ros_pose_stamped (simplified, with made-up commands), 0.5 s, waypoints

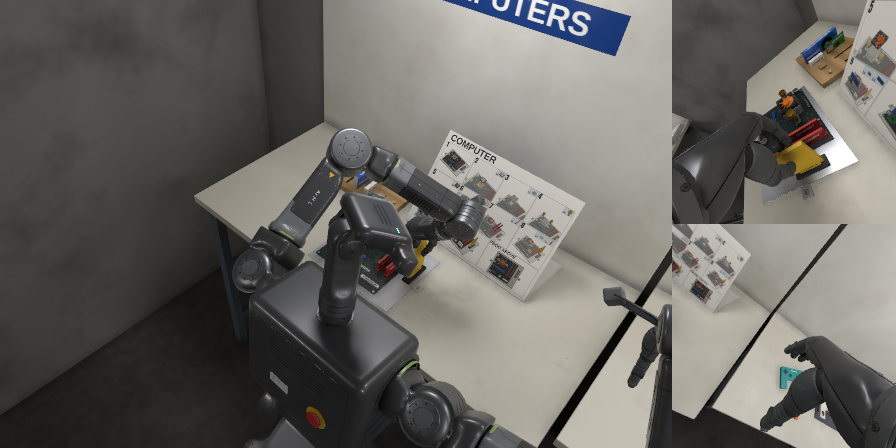R 341 -444 334, 0 0 -100, 100 0 0, 96, tips 15 -12 123, 21 106 124, 4 106 125, -13 107 122, -28 104 102. L 467 101 111, 2 6 -100, 5 -100 -6, 21, tips 15 -29 125, 24 -65 125, 6 -65 125, -10 -40 62, -22 -40 56. Base. Camera -379 -394 1110, 53 49 -69, 69 -73 1
right_pose: {position: {x: 0.3411, y: -0.4443, z: 0.3339}, orientation: {x: -0.707, y: -0.707, z: 0.000, w: 0.001}}
right_gripper: {position: 0.0960}
right_thumb: {thumb_x: 0.0149, thumb_y: -0.0120, thumb_z: 0.1231}
right_index: {index_x: 0.0211, index_y: 0.1056, index_z: 0.1242}
right_middle: {middle_x: 0.0039, middle_y: 0.1063, middle_z: 0.1253}
right_ring: {ring_x: -0.0125, ring_y: 0.1067, ring_z: 0.1216}
right_little: {little_x: -0.0281, little_y: 0.1044, little_z: 0.1022}
left_pose: {position: {x: 0.4668, y: 0.1011, z: 0.1114}, orientation: {x: -0.999, y: -0.023, z: -0.011, w: 0.031}}
left_gripper: {position: 0.0207}
left_thumb: {thumb_x: 0.0146, thumb_y: -0.0288, thumb_z: 0.1248}
left_index: {index_x: 0.0240, index_y: -0.0646, index_z: 0.1255}
left_middle: {middle_x: 0.0061, middle_y: -0.0646, middle_z: 0.1251}
left_ring: {ring_x: -0.0097, ring_y: -0.0396, ring_z: 0.0624}
left_little: {little_x: -0.0216, little_y: -0.0395, little_z: 0.0562}
base: {forward: 0.0000, left: 0.0000, turn_left: 0.000}

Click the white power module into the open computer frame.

right_pose: {position: {x: 0.3412, y: -0.4442, z: 0.3337}, orientation: {x: -0.707, y: -0.707, z: 0.000, w: 0.001}}
left_pose: {position: {x: 0.4673, y: 0.1008, z: 0.1358}, orientation: {x: -0.999, y: -0.023, z: -0.011, w: 0.031}}
left_gripper: {position: 0.0209}
left_thumb: {thumb_x: 0.0146, thumb_y: -0.0282, thumb_z: 0.1245}
left_index: {index_x: 0.0234, index_y: -0.0651, index_z: 0.1254}
left_middle: {middle_x: 0.0061, middle_y: -0.0647, middle_z: 0.1252}
left_ring: {ring_x: -0.0097, ring_y: -0.0397, ring_z: 0.0651}
left_little: {little_x: -0.0213, little_y: -0.0395, little_z: 0.0595}
